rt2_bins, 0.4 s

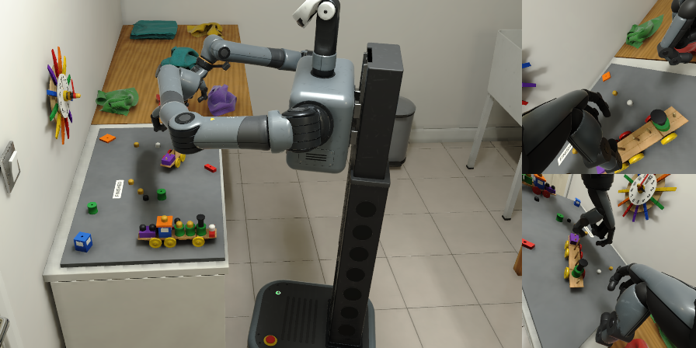R 512 -329 131, 0 0 -100, 76 65 0, 25, tips 18 18 107, 27 75 109, 6 44 74, -13 40 66. L 545 -135 116, -11 2 -99, -98 15 12, 25, tips 17 -18 108, 26 -74 109, 6 -44 75, -13 -40 67. Base. Camera 28 1480 1073, 10 -83 -55, -99 -14 3

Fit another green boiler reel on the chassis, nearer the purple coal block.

0 128 198 123 128 128 128 189 128 128 128 128 128 128 128 128 128 128 128 128 157 192 116 127 122 136 188 128 128 128 128 128 128 128 128 128 128 128 128 128 128 128
